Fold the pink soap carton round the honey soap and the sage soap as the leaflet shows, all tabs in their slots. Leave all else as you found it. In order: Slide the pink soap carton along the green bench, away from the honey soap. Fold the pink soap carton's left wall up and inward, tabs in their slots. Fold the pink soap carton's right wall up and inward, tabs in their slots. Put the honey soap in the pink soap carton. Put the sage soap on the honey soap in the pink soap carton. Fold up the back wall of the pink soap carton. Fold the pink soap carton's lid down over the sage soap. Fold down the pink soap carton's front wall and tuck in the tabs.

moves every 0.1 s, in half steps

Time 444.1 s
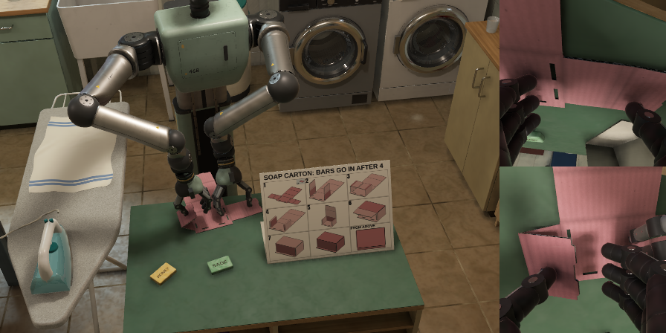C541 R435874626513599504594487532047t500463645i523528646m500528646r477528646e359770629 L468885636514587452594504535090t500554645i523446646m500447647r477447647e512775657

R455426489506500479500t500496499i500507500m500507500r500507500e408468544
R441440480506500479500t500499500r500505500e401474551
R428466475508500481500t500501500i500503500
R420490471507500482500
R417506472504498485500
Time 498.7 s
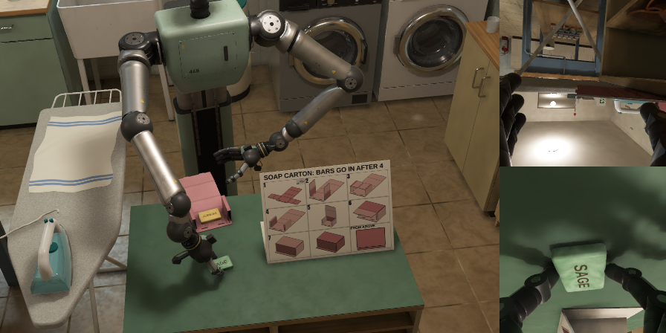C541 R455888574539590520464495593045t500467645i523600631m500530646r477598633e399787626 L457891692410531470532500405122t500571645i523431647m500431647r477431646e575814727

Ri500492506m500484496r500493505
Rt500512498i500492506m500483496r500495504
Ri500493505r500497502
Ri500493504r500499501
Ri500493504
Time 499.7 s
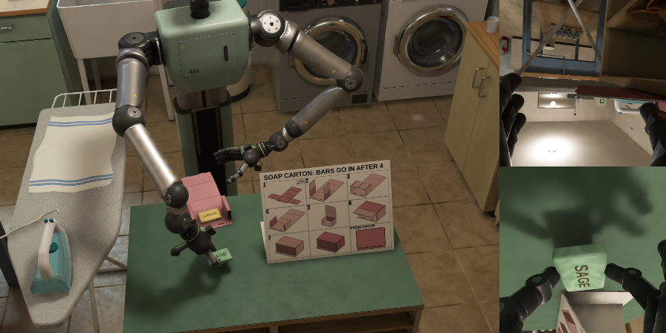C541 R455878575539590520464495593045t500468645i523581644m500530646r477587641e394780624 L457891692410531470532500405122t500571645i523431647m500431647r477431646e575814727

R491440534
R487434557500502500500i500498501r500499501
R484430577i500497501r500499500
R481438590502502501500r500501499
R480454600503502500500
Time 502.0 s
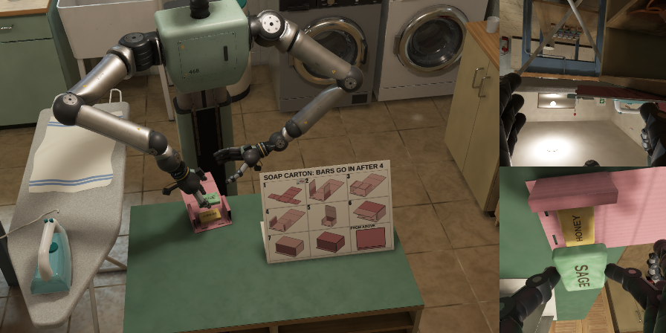C541 R444868629540590518469494595045t500468645i523577645m500530646r477584643e348773634 L457891692410531470532500405122t500571645i523431647m500431647r477431646e575815727

R500524503
R499546502
R499556502
R499554502e514524496
R497542503e510518498
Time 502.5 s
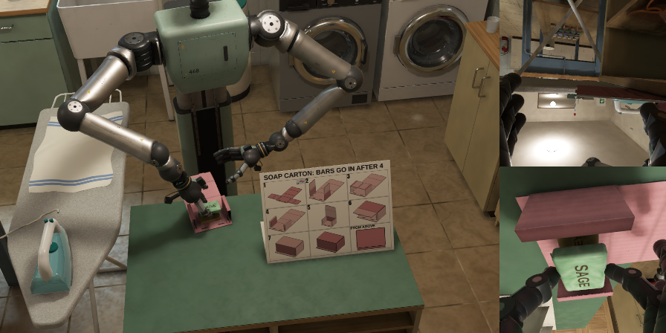C541 R444879629540590519469494595045t500468645i523577645m500530646r477584643e351779633 L457891692410531470532500405122t500571645i523431647m500431647r477431646e575814727

R497528503e507510498
R499512502e503508500
Re504502498
hold
R500498503
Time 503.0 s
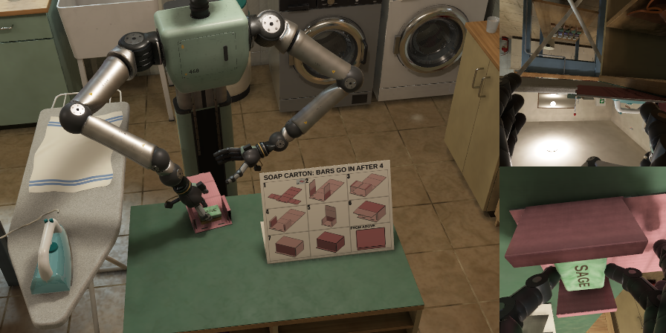C541 R444883630540590518469494595045t500468645i523577645m500530646r477584643e352781632 L457891692410531470532500405122t500571645i523431647m500431647r477431646e575815727

Rt500508498m500487497r500503498
Rt500503499m500496499r500501499
Rt500499500m500501500r500501500
hold
R499500502t500499500r500502499
Rt500499500m500501500
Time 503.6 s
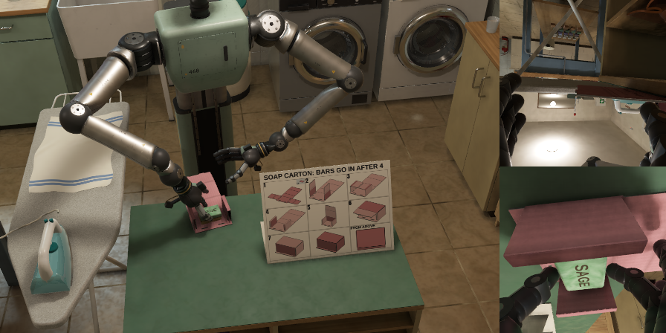C541 R444883630540590518469494595048t500466645i523577645m500532646r477584643e352781632 L457891692410531470532500405122t500571645i523431647m500431647r477431646e575815727

Rt500497500i500505498m500503500r500503498
Rt500493500i500511494m500507500r500508495
Rt500493500i500514492m500507500r500507496
Ri500514492r500511492
Ri500512492r500507495
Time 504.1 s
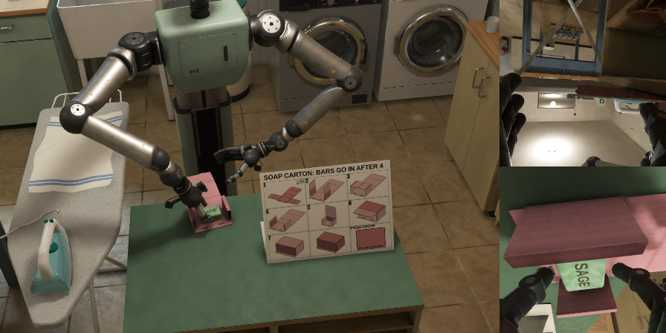C541 R444883630540590518469494595060t500460645i523589639m500538647r477590639e352781632 L457891692410531470532500405122t500571645i523431647m500431647r477431646e575815727

Ri500510492r500508494
R499494502i500505496r500507494
R500474503i500507494
R500454503498500499500r500504496
R502444501i500503497
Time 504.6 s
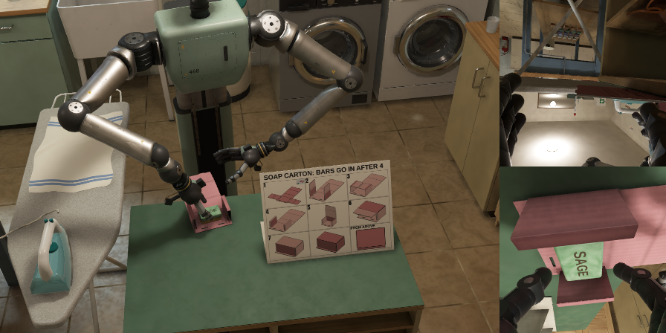C541 R444880630540590518469494595063t500459645i523601631m500540646r477599632e350778633 L457891692410531470532500405122t500571645i523431647m500431647r477431646e575815727

R501442498500500497500t500498500m500502500r500504496
R503436484505498484500t500495500m500505500r500504496
R507434467511494465500t500492500m500509500
R509452451515492450500t500489500m500511500
R510474444517492441500t500491500m500509500
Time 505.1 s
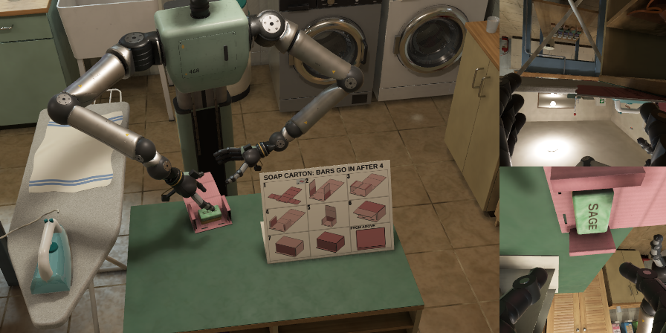C541 R446862623559577525465496594078t500452645i523602629m500548647r477599632e342776638 L457891693410531470532500405122t500571645i523431647m500431647r477431646e575815727

R509506448513492446500
R507528459508494458500
R505522478505498475500t500498500
R501506496502500491500
hold
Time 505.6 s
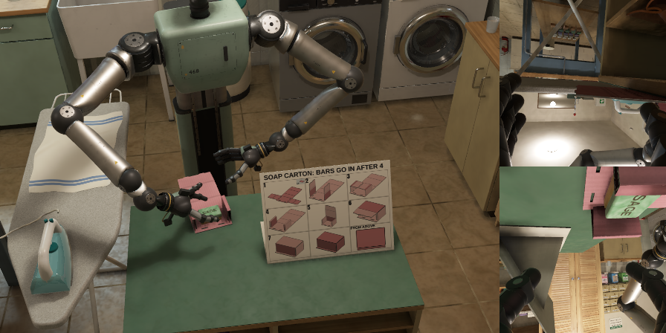C541 R448865614578553533460500592089t500446645i523602629m500553647r477599632e342786638 L457891692410531470532500405122t500571645i523431647m500431647r477431646e575814727

hold
R500500503
hold
R502500501
R502500501
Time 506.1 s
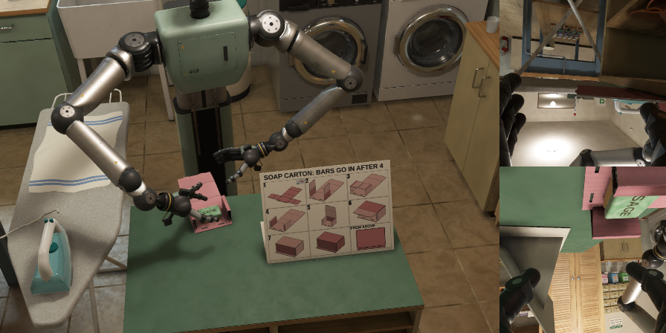C541 R448865614578553533461500592089t500446645i523602629m500553647r477599632e342786638 L457891692410531470532500405122t500571645i523431647m500431647r477431646e575815727

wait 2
Rr500502498
Rt500496501i500496503m500503501r500499501
Rt500489501i500487509m500510501r500490506
Rt500484501i500478514m500512501r500482511
Rt500486500i500477513m500513500r500482510
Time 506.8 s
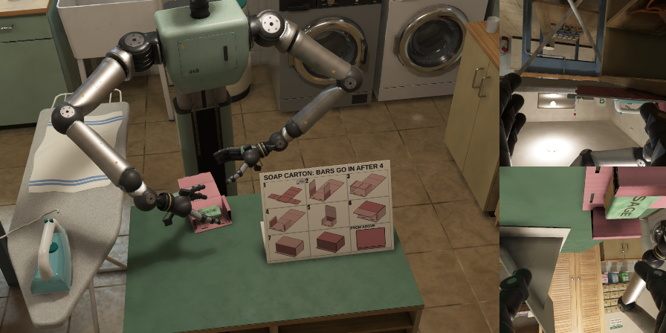C541 R448865614578553533461500592113t500433646i523586640m500564648r477585641e343786638 L457891692410531470532500405122t500571645i523431647m500431647r477431646e575815727

Rt500492500i500484509m500511499r500485507
Rt500493499m500508499
hold
Ri500498501
R500500503t500501499i500497500m500498500r500497500 L499500502
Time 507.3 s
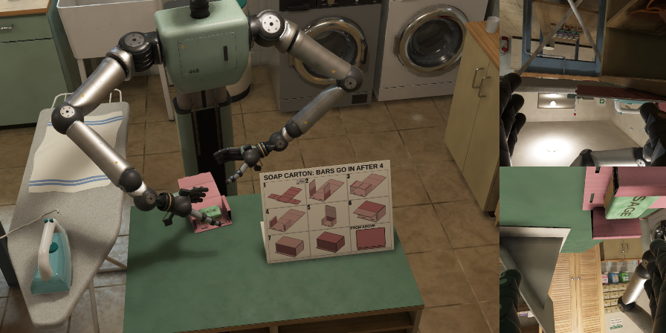C541 R448865614578553533461500592126t500425645i523574647m500574647r477574646e343786638 L457891692410531470532500405122t500571645i523431647m500431647r477431646e575815727

R505512504t500505500i500494500m500495500r500494500 L494510498
R511524506t500506500i500494500m500494500r500494500 L488522496
R512532507t500507500i500493500m500493500r500492500e520512491 L485526493500502500500
R512532507t500509500i500491500m500491500 L487526494
R511530506t500509500i500490500m500490500r500493500 L490514497
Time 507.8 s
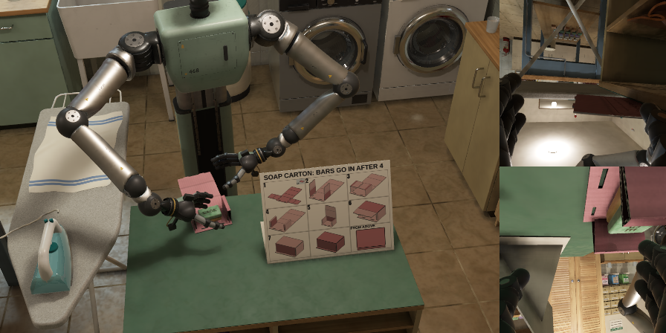C541 R451872615578553533460500592112t500434646i523564647m500564647r477563647e346789637 L454896691410531471531500405122t500571645i523431647m500431647r477431646e571819724

R511528506t500508500i500490500m500489500r500492500 L496504502
R506518505t500507499i500496500m500496500r500495500
Rt500506499i500496500m500496500r500495500
Rt500499500i500499500m500500499r500499500
Rt500499501i500496500m500496500r500496500
Rt500499500i500498500m500499500r500497500
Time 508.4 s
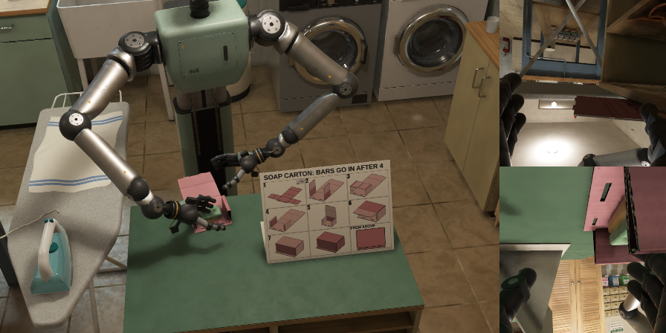C541 R452876616578553533461500592094t500441646i523553647m500553647r477555647e348791637 L454897691410531470531500405122t500571645i523431647m500431647r477431646e571819724

Rt500504499
R500496503t500505500i500499500m500498500
Rt500501500i500500499m500500499
R499496502t500501500i500499500m500499500r500499500
Ri500501500m500501500r500499500
Rr500499500
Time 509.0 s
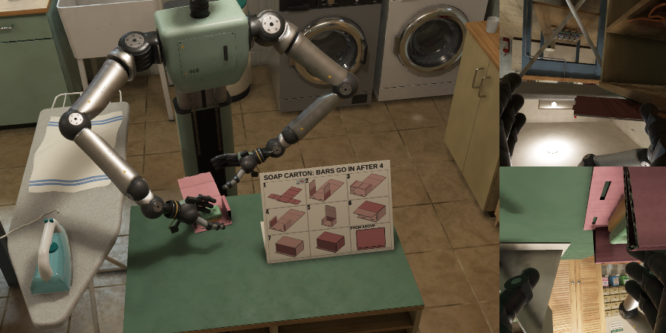C541 R452875616578553533461500592090t500445645i523553647m500553646r477553647e348791637 L454897691410531470531500405122t500571645i523431647m500431647r477431646e571819724

Rr500501500
R500502503
R500508503
R499512502
R499512502
R499514502
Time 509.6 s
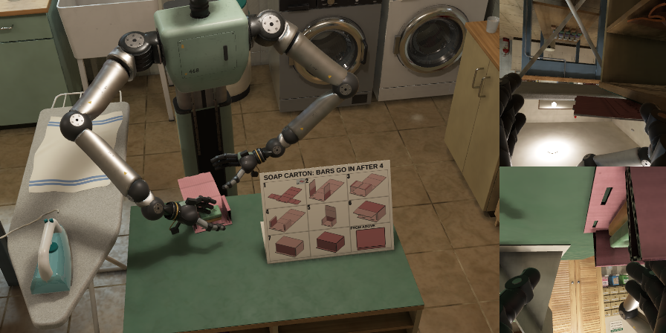C541 R452877616578553534460500592090t500445645i523554646m500553646r477553647e349792636 L454897691410531470531500405122t500571645i523431647m500431647r477431646e571819724

R497516503i500499500
hold
Ri500498501
R497514503
hold
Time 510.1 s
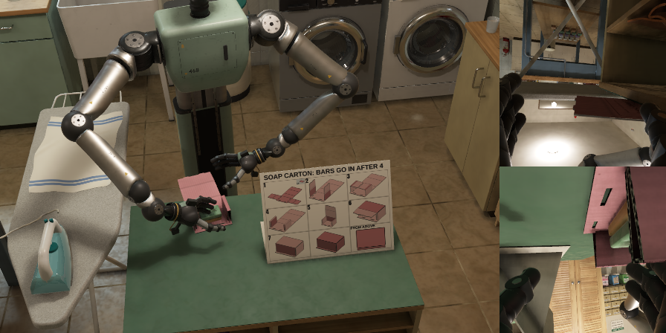C541 R452877616578553535460498592090t500446645i523554646m500553646r477553647e350792636 L454897691410531470531500405122t500571645i523431647m500431647r477431646e571819724

Ri500498502
hold
Ri500497502
L484498495
L456498485
Ri500497501 L438494481
L434486480
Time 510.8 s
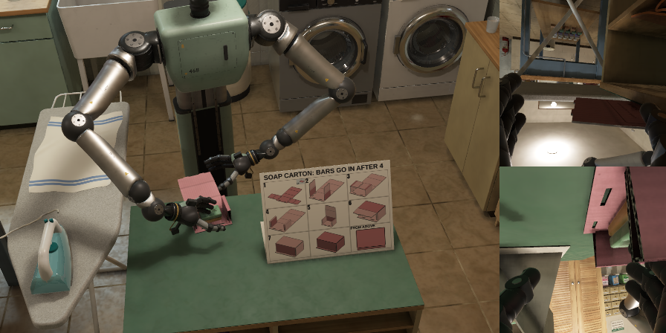C541 R452877616578553535460498592090t500446645i523554647m500553646r477553647e350792636 L446897688410531470531500405122t500571645i523431647m500431647r477431646e567823720

L449468484500500497500
L471442492501500496500e506482477
Ri500496501 L490422490502500491500
L501416483503500487500
L507420475504502485500
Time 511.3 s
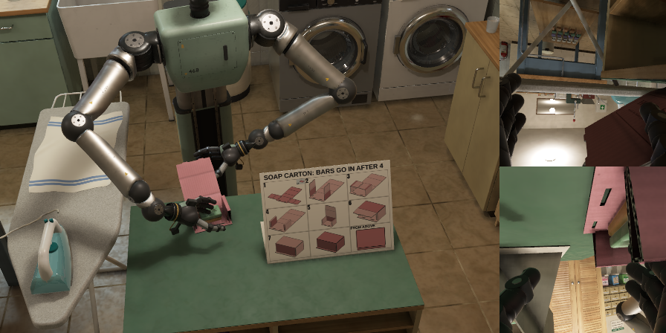C541 R452877616578553535460498592090t500446645i523554647m500553646r477553647e350792636 L439881684412537471532500405122t500570645i523431647m500431647r477431646e568818715

L511426465505502484500
L514432452504500483500t500501499
L518442443504500483500e510434449
Ri500496501 L520448434505502484500
L522456428505502484500t500503499
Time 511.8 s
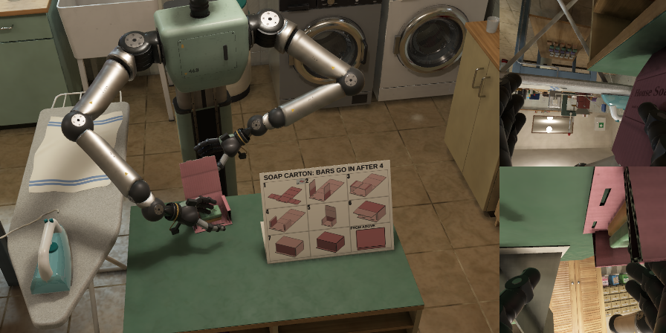C541 R452877616578553535460498592090t500446645i523553647m500553646r477553647e350792636 L443864671418551473531501405121t500569645i523431647m500431647r477431646e573802704

L521466430504500485500
L520476434503500487500
L519484445503500487500t500503499
L513492462503500490500t500504499
L524494483511494493500
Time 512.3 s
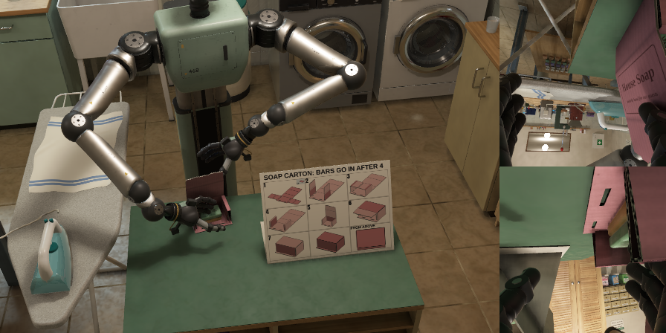C541 R452877616578553535460498592090t500446645i523553647m500553646r477553647e350792636 L447858657424560475531500405121t500569645i523431647m500431647r477431646e571790695

L551496508524482496500e524468522
L565502512528478497500t500505498
L561516495525480497500
Ri500496501 L547530471519486495500t500506498
L529542449512494494500t500501500
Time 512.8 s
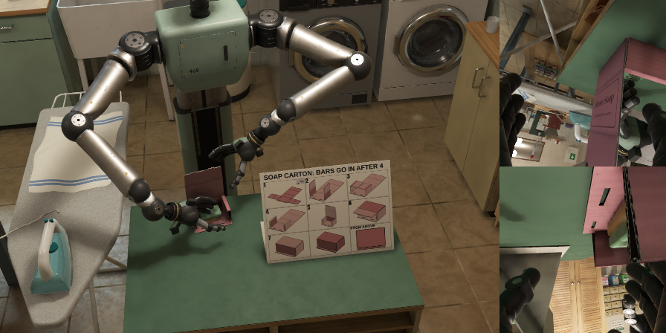C541 R452877616578553535460498592090t500446645i523553646m500553646r477553647e350792636 L461861655430568478545518413125t500573644i523431647m500431647r477431646e576785700

L522548435508498494500t500498501m500499500
L520550434505498494500
L514550442502500494500t500497501r500501501
L499548453499506492500t500494502i500501500m500502500r500503501e463510454
L488544464496510492500t500498500i500500499m500501499r500502500
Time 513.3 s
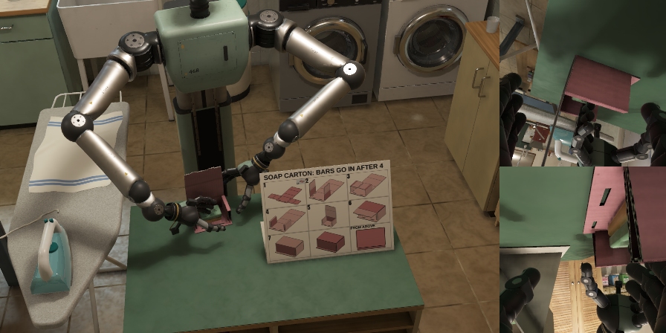C541 R452877616578553535460498592090t500446645i523553646m500553646r477553647e349792636 L465875638434573481546519413123t500571645i523431647m500430647r477432647e569788690

L479536475492514494500t500496500i500503500m500504500r500504500
L477532484491516495500i500504500m500504500r500504500
L474524487488518496500t500497500i500505500m500505500r500504500
L479518491490514497500t500497500i500504500m500505500r500504500
L490508497496506499500i500504500m500504500r500504500
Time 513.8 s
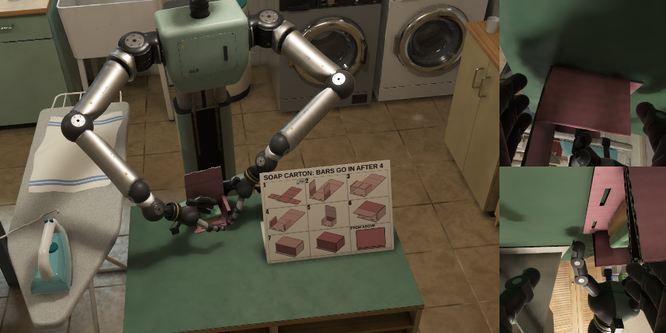C541 R452877616578553535460498592090t500446645i523553646m500553646r477553647e349792636 L459883633435574485533510406111t500566645i523437647m500437647r477438647e560792682

Lt500497500i500504500m500505500r500504500
L500498503i500504500m500505500r500504500
Ri500495501 Lt500497500i500504500m500505500r500504500
L499498502502500501500t500497500i500504500m500505500r500504500
Lt500496500i500504500m500505500r500504500
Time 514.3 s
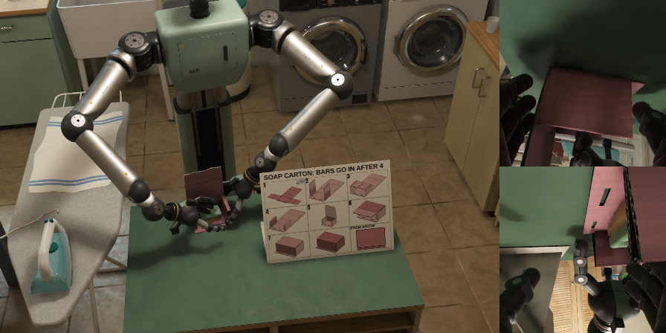C541 R452877616578553535460498592090t500446645i523553646m500553646r477553647e349792636 L459883633435574485533510406101t500562646i523442647m500444647r477443647e560792682

L500500503i500504500m500505500r500504500
Ri500495502 Lt500496499i500504500m500505500r500504500
L500500503503498500500t500496499i500504500m500505500r500504500
Lt500496500i500504500m500505500r500504500
L499498502500500500500t500496500i500504500m500505500r500504500
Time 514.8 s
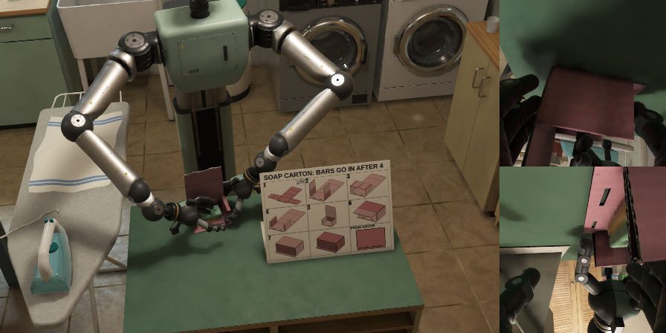C541 R452877616578553535460498592090t500446645i523553647m500553646r477553647e349792636 L459883633434574486534512407087t500556645i523448647m500452647r477449647e560792682

Ri500495501 Lt500496500i500505500m500505500r500504500
Lt500495500i500505500m500505500r500505500
Lt500495500i500505500m500505500r500505500
Lt500495500i500505500m500499500r500499500
Lt500498500i500505500m500499500r500499500
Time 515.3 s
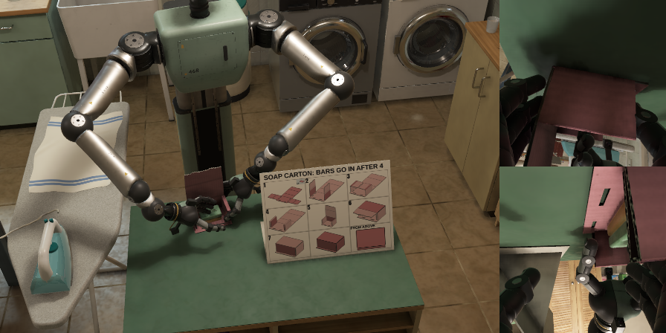C541 R452877616578553535460498592090t500446645i523553647m500553646r477553647e349792636 L458883634434574486533511406079t500551645i523455647m500455647r477453647e560792682

Ri500496500 Lt500501500i500505500
Lt500498500i500501500m500501500r500501500
L502500501t500491500i500503500m500504500r500504500
Lt500485500i500506500m500507500r500507500
Lt500483499i500508499m500509500r500509500
Li500509499
Lt500484498i500510499m500510499r500510499
Lt500485499
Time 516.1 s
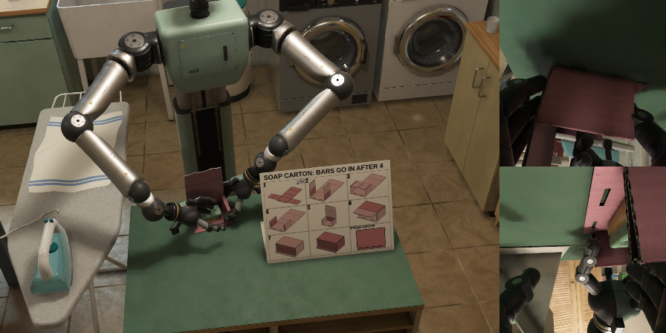C541 R452877616578552535460498592090t500446645i523553646m500553646r477553647e349792636 L458883633434574486533511406075t500547645i523457647m500455647r477453647e560792682

R497496500498500499500
R485482496496500499500i500496502
R470464489t500498500i500500501m500502500r500501500
R448450481494500498500t500496500i500506500m500504500r500503500
R431440467t500498500i500504499m500502500r500501500
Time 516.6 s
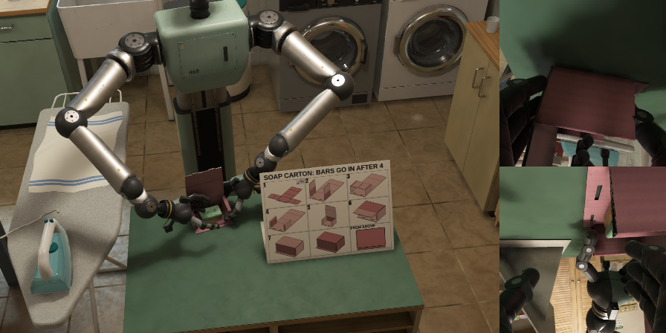C541 R446871613578553534461500592093t500444645i523552648m500555647r477554647e344788638 L459883633434574486533512406074t500547645i523457647m500456646r477454646e560792682

R422438460t500496500i500507499m500504500r500504500
R419442463500500500500t500499499i500502499m500501500r500501500
R426456489500502503500t500496500i500505500m500504500r500504500
R434472524499504504500t500499500i500501500m500501500r500501500
R444490568499506504500t500496500i500504500m500503500r500504500
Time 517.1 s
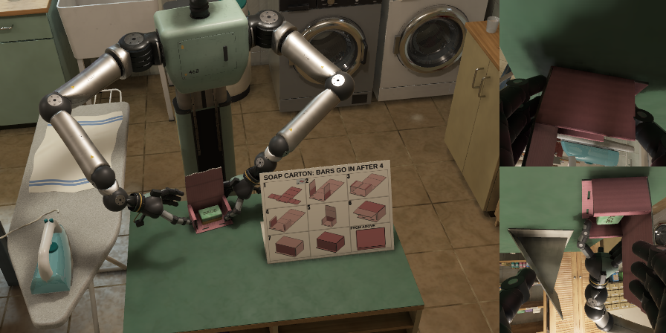C541 R425858608578554531462500593100t500440645i523558647m500558647r477558647e332778645 L459883633434574486533512406074t500547645i523457647m500456646r477454646e560792682

R452506597498506506500t500499500i500501500m500501500r500501500
R456512611498508506500t500496500i500504500m500504500r500504500
R459510611498508506500t500499500i500501500m500501500r500501500
R463504612498504506500t500496500i500504500m500504500r500504500
R472496611498502506500t500493500i500506500m500506500r500506500
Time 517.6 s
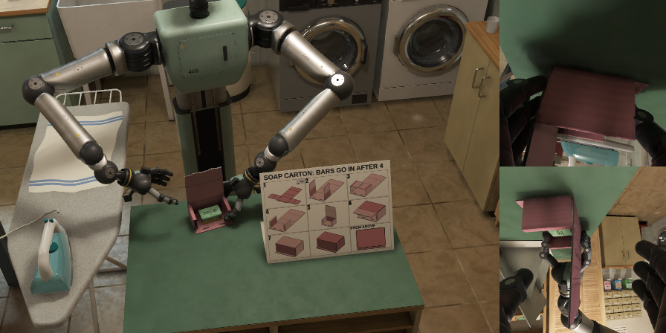C541 R413860636577559525469501595106t500437645i523561647m500561647r477561647e313776668 L458883633434574486533512406074t500547645i523457647m500456646r477454646e560792682

R482490611t500492500i500508500m500508500r500508500
R496488600499500504500
R536490570
R573494537
R588496509502498501500
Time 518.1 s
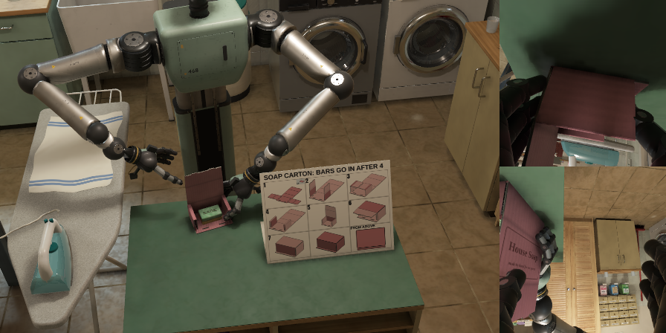C541 R418858657575562524469501595122t500430645i523569647m500569647r477569647e309775677 L458883634434574486534511406074t500547645i523457647m500456646r477454646e560792682

R580496493500498503500e539510421
R561500475498500506500e541504428
R544502459497502510500e543500432
R533512450495502516500
R525520443492500522500
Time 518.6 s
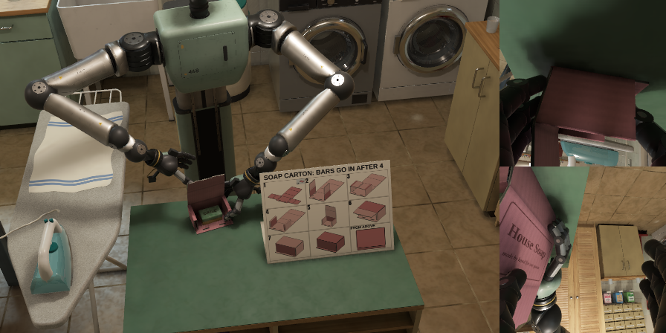C541 R433859649570568522469500595121t500431646i523569647m500569647r477569647e319776658 L459883633434574486534512407074t500547645i523457647m500456646r477455646e560792682

R522528448490500528500t500498499
R520536457489500532500
R517540470488500534500t500496499
R512538479489502532500t500496499
R508522491494502521500t500496499
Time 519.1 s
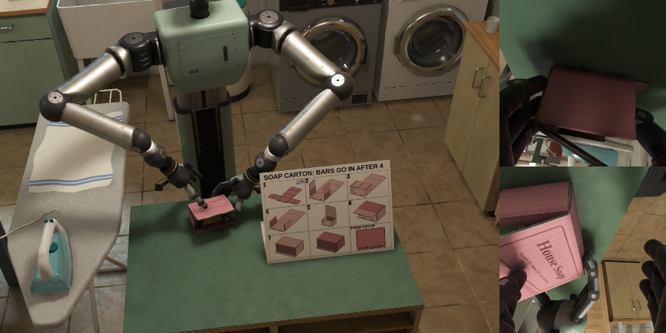C541 R437869638548587515469500595121t500430645i523569647m500569647r477569647e336776641 L459883633434574486534512407074t500547645i523457647m500456646r477455646e560792682

R503508500
Rt500497499
hold
hold
Rt500499499
Rt500500499
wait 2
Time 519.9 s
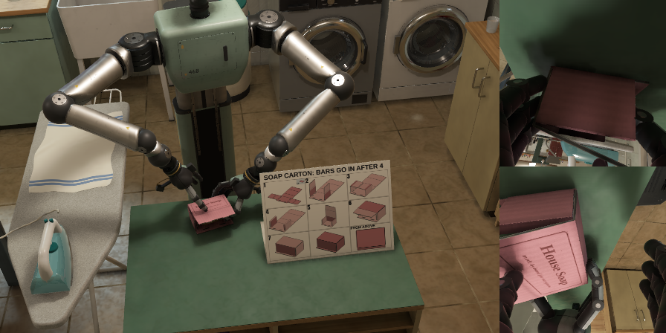C541 R438870638545588514469500595124t500428644i523569647m500569647r477569647e338776640 L459883633434574486534512407074t500547645i523457647m500456646r477455646e560792682

Rt500501501 L502498501t500493500i500505500m500505500r500504500
L503498500t500499500i500500501m500500501r500500501
L503498500497500500500t500501500i500499500m500499500r500499500
Rt500502501 L503496500
L503496500t500501500i500500499m500500499r500500499
L504496498498502499500t500501500i500499500m500499500r500499500
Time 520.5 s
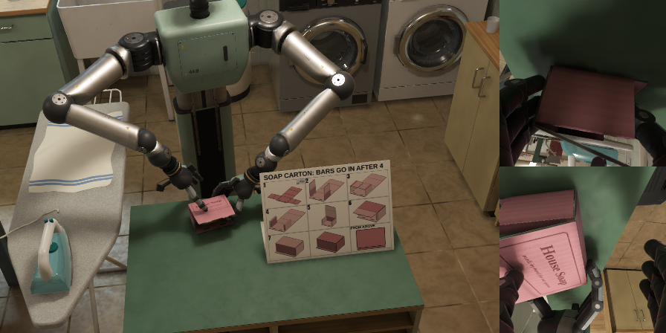C541 R438870637545588514469501595124t500428645i523569647m500569647r477569647e338776640 L459883633434574485534511406079t500549644i523455646m500454646r477452646e560792683

Rt500502501 Lt500505500i500495500m500495500r500495500
R500500503t500502501 L506494502497500500500t500509500i500490500m500491500r500491500
Rt500503501 L524484509496498505500t500511500i500489500m500490500r500490500
R502502504 L545472514495498509500t500511500i500489500m500489500r500490500
R505510504499500504500 L553468517496500512500i500492500
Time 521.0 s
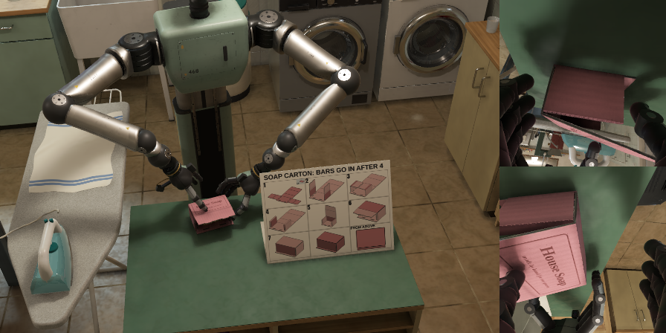C541 R438871638545588514469501595122t500429645i523569647m500569647r477569647e338776640 L466879634432571483534509406103t500561645i523441647m500441647r477440647e565790688

R506516505497500507500 L550466515496502512500t500495501i500502500m500503500r500503500
R505512504 L532460502491504514500t500485500i500508500m500509500r500509500
L513454487487508516500t500485500i500511500m500512500r500512500
L502454478487510516500t500491500i500511500m500511500r500512500
R499500502 L499454476487510516500t500497500i500511500m500511500r500512500
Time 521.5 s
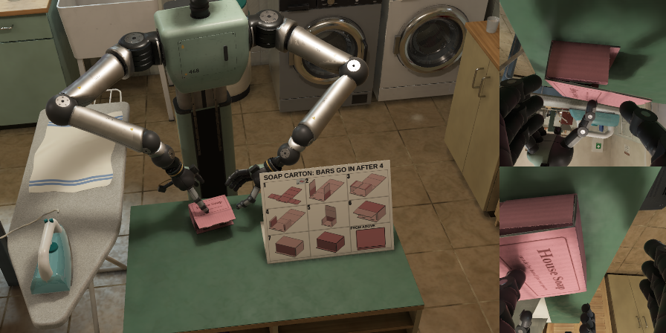C541 R438873638542590513469501595122t500430645i523569647m500569647r477569647e341777638 L471867632422559481527504404078t500548645i523452647m500453647r477453646e573787696

L491462480489508514500t500498500i500511500m500511500r500511500
R499500502502500501500 L481474482490506512500t500496500i500511500m500512500r500511500e492500488
Rt500501500 L461492484t500493500i500512500m500512500r500511500
L446504484t500491500i500512500m500512500r500512500
L449514487t500491500i500512500m500512500r500512500
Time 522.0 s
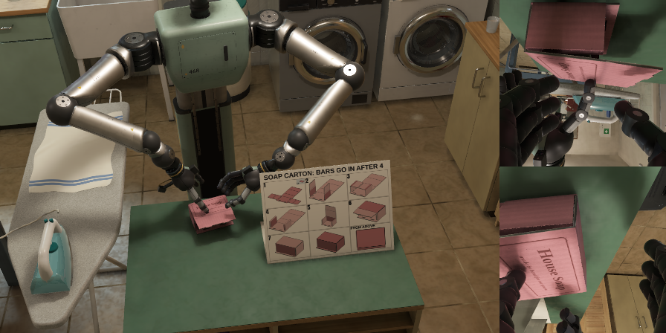C541 R438873638542590513469501595122t500430645i523569647m500569647r477569647e341777638 L462864627417553481523501403054t500541645i523469647m500470647r477470647e569789692

L462518493498500499500t500490500i500505500m500505500r500505500
L480524496t500489500i500505500m500505500r500505500
L493524502t500488500i500504500r500503500
L500516503t500498500i500503500r500502500
Rt500499500 Lt500494498i500505499m500505499r500505499
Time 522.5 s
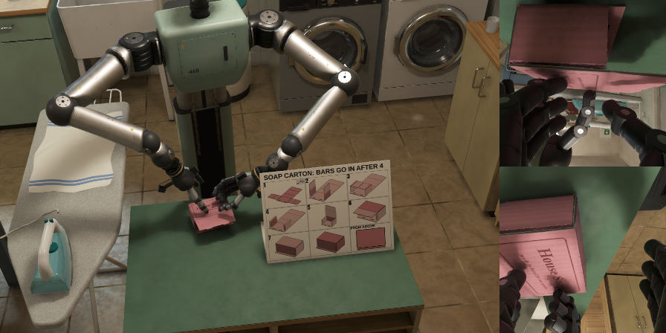C541 R438873638542590513469501595121t500430645i523569647m500569647r477569647e341777638 L458869626417553481523500403036t500530645i523476647m500477647r477476646e565793688

R502498501t500499500 Lt500489496i500508498m500507498r500507498
Lt500485495i500509497m500508498r500508498
hold
Lt500503502i500496501m500495501r500495501
R506500492493500502500t500501500 Li500493502m500493502r500494502
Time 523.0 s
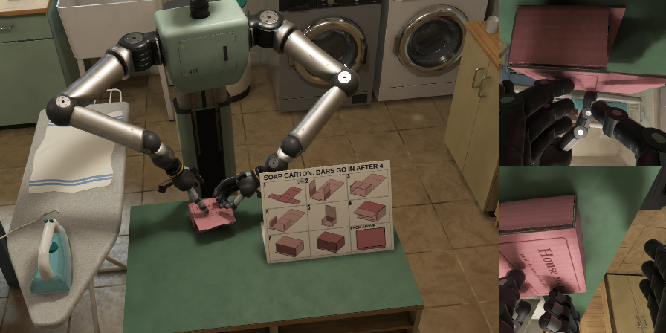C541 R438873637542590513469501595122t500429645i523569647m500569647r477569647e341777638 L458869626418553481523500403020t500519642i523482645m500482645r477481645e565793688

R517502475483498505500t500506502i500498501m500497501r500498501 Li500492503r500494502
R523504462479498504500t500501500i500499500m500499500r500499500 Lt500504502i500493503
R525506453480500502500t500503501i500499500m500499500r500499500e531496481 L500500503i500494502
R522508461487502500500t500506502i500497501m500497501r500497501 Li500494502
R515510476497500500500t500500499i500499499m500499499r500499499 Li500495501
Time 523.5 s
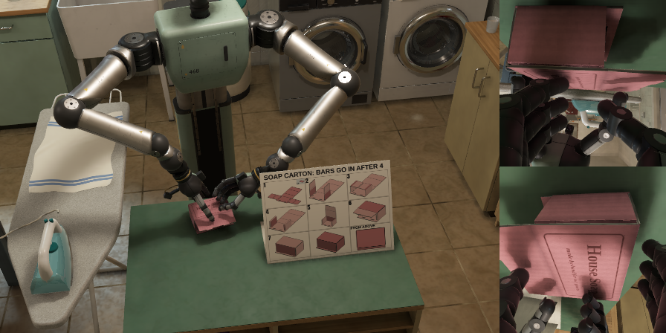C541 R444875627540592500469514594115t500434647i523567647m500567647r477567648e348776634 L459869625418553481523500403030t500525645i523477647m500478647r477477647e565793688

R509512489506500502500t500500499i500501499m500501499r500501499 Li500495501
R507514498510500503500t500502500i500499500m500499500r500499500
R506514502512500504500t500499499i500499500m500499500r500499500
R505514504513500506500t500502499i500495500m500496500r500496500 Li500497500
R505514504516500505500t500504500m500496500r500496500
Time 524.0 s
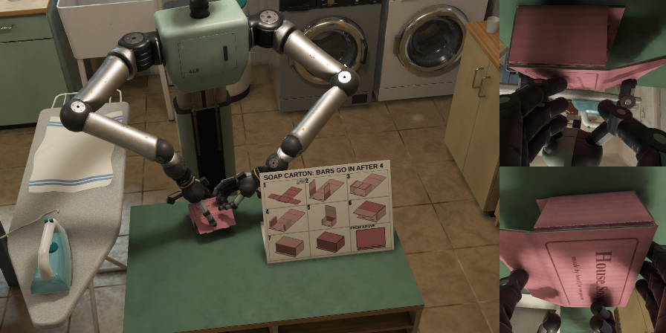C541 R446879626536593509468503595113t500433645i523564647m500564647r477564647e353778631 L458869626418553481523500403030t500525645i523475647m500477647r477477647e565793688

R503514505516500505500t500504500i500496500m500496500r500496500 Li500498500
R502514507518500507500t500504501i500499500m500499500r500499500
R501514508518498507500t500511503i500496501m500496501r500496501 Li500499501
R502510507515498504500t500506502i500499501m500498501r500499501
R499506507510498503500r500499500
